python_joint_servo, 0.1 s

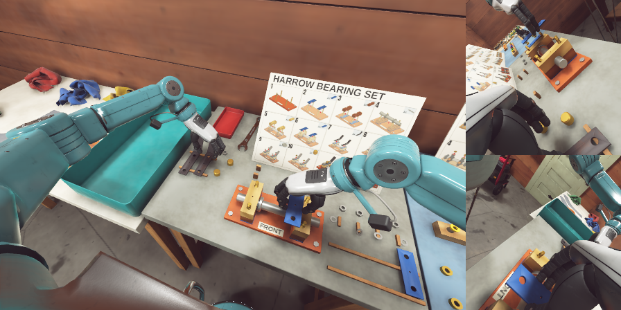R joints 68 34 -74 111 82 -63 -21, 385 -30 127, -1 -1 -100, -1 100 -1, 31, tips 15 23 124, 21 69 125, 4 69 125. L joints 62 46 -61 70 103 -74 -76, 509 266 72, 0 0 -100, -1 100 0, 39, tips 15 -20 125, 21 -74 126, 4 -74 125. Torso joints 352. Base. Camera 126 28 565, 61 24 -75, 36 -93 0
right.servo_j([1.188, 0.600, -1.295, 1.936, 1.425, -1.101, -0.364])
right.gripper.move(0.031)
right.move_thumb(0.015, 0.023, 0.124)
right.move_index(0.021, 0.069, 0.125)
right.move_middle(0.004, 0.069, 0.125)
left.servo_j([1.086, 0.798, -1.069, 1.229, 1.804, -1.299, -1.326])
left.gripper.move(0.039)
left.move_thumb(0.015, -0.020, 0.125)
left.move_index(0.021, -0.074, 0.126)
left.move_middle(0.004, -0.074, 0.125)
torso.move(0.352)
base.move(0.000, 0.000, 0.000)

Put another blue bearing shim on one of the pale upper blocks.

right.servo_j([1.203, 0.416, -1.321, 1.814, 1.352, -1.097, -0.298])
right.gripper.move(0.016)
right.move_thumb(0.017, 0.041, 0.119)
right.move_index(0.021, 0.058, 0.122)
right.move_middle(0.004, 0.063, 0.123)
left.servo_j([1.095, 0.772, -1.059, 1.131, 1.813, -1.324, -1.399])
left.move_index(0.021, -0.073, 0.125)
